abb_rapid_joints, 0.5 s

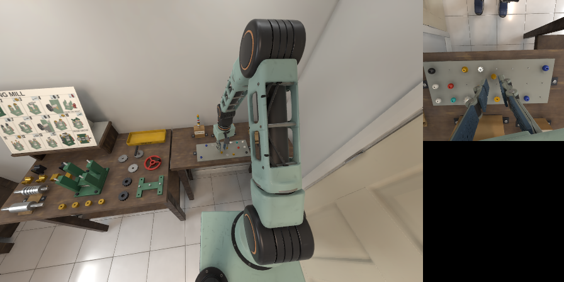R joints -4 41 4 112 -6 27 -7, 478 63 55, 1 0 -100, -34 94 0, 25. Torso joints 414. Base. Camera -5 134 734, 62 -1 -79, -2 -100 0
MoveAbsJ [-4.4,40.6,4.4,112.2,-6.4,27.0,-6.6], vmax, fine, tool0;
g_MoveTo 24.7;
Set_torso [414.3];
Set_base [0.0,0.0,0.0];

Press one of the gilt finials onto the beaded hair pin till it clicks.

MoveAbsJ [-4.6,42.2,4.2,112.2,-6.5,25.5,-6.4], vmax, fine, tool0;
g_MoveTo 20.7;
Set_base [0.2,0.0,0.0];
